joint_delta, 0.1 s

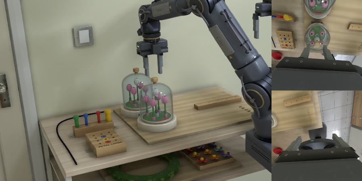R joints 92 -44 99 81 24 93 10, 377 -7 342, 0 0 -100, 0 -100 0, 110. L joints 25 18 3 77 -20 78 -12, 445 453 235, 0 0 -100, 11 -99 0, 44. Torso joints 538. Base. Camera -1097 894 673, 93 -22 -30, -25 -97 -7

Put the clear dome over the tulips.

L517470494478510542461516 B500500500
